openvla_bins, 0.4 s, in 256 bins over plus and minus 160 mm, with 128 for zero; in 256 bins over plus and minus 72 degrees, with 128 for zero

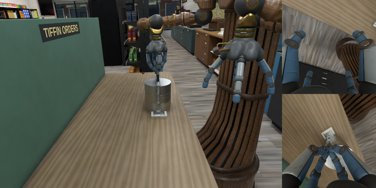R 101 -160 1211, 4 93 38, 21 36 -91, 5, tips 0 -13 179, 12 -1 179, 0 12 179, -13 0 179. L 356 -26 708, 5 92 38, -91 -12 40, 195, tips 0 110 179, 110 0 179, 0 -110 179, -110 0 179. Base. Camera 537, -5 -93 -38

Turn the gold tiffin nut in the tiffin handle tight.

128 128 129 132 195 155 5 128 128 128 128 128 128 128 128 128 128 128 128 128 128 128 128 128 128 255 128 128 128 128 128 128 128 128 128 128 128 128 128 128 128
